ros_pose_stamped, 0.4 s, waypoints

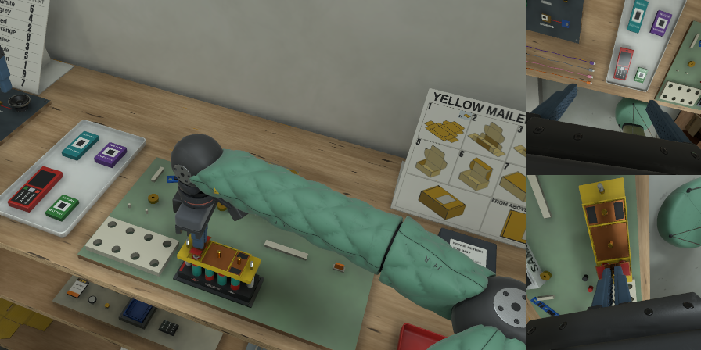R 682 -20 922, 1 0 -100, -100 -6 -1, 5. L 748 477 1112, 0 0 -100, 0 -100 0, 110. Camera 122 -286 1689, 70 19 -69, 33 -94 7
right_pose: {position: {x: 0.6821, y: -0.0201, z: 0.9216}, orientation: {x: -0.727, y: 0.687, z: -0.002, w: 0.002}}
right_gripper: {position: 0.0054}
left_pose: {position: {x: 0.7479, y: 0.4767, z: 1.1124}, orientation: {x: 1.000, y: 0.000, z: -0.001, w: 0.001}}
left_gripper: {position: 0.1100}

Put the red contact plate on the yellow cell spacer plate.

right_pose: {position: {x: 0.6806, y: -0.0203, z: 0.9144}, orientation: {x: -0.726, y: 0.688, z: -0.001, w: 0.002}}
right_gripper: {position: 0.0000}
left_pose: {position: {x: 0.7482, y: 0.4769, z: 1.1121}, orientation: {x: 1.000, y: 0.000, z: -0.001, w: 0.001}}
